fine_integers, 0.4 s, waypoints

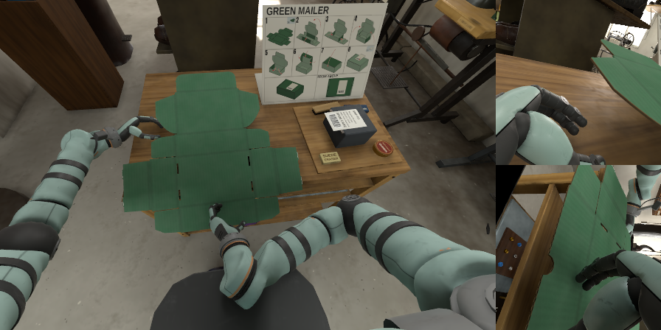R 339 1 -5, 56 -38 -74, 60 80 5, 68, tips 13 -1 105, 17 80 105, 4 80 105. L 647 214 23, -10 -91 -40, -99 13 -5, 35, tips 13 -16 105, 18 -64 106, 3 -64 105. Base. Head -8 46. Camera 204 -10 534, 48 -10 -87, -13 -99 4
33939,138,-477,7923,22855,-2387,6799,1271,-82,10474,1703,8003,10498,359,7952,10529,64689,21434,2319,13713,-16109,9606,3543,1297,-1596,10468,1762,-6389,10578,348,-6409,10539,0,0,0,-1387,8021

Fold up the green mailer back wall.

33921,120,-522,7920,22883,-2414,6786,1284,-111,10469,1804,7900,10594,355,7889,10529,64675,15826,2216,13237,-15551,9995,3768,1299,-1420,10490,1759,-6464,10502,343,-6380,10486,-2,-1,0,-1364,8014
